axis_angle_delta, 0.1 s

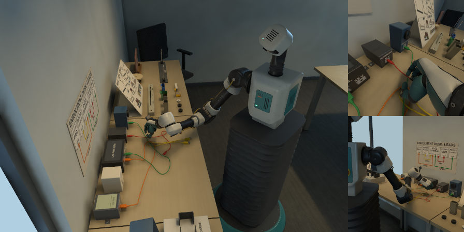R 447 -518 59, 42 -19 -89, -40 -92 1, 10, tips 17 29 106, 18 65 108, 6 43 74, -10 40 66, -21 40 59. Base. Camera 1156 472 1048, -56 -59 -58, -72 70 -1

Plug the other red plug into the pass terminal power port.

position: -1.0 3.3 -0.4; rotation: 0.01 0.00 1.00 9.0; gripper: 1.0; thumb: 0.0 0.0 0.0; index: -0.1 0.0 0.0; middle: 0.0 0.0 0.0; ring: 0.0 0.0 -0.1; little: 0.0 0.0 0.0
base: 0.0 0.0 0.0
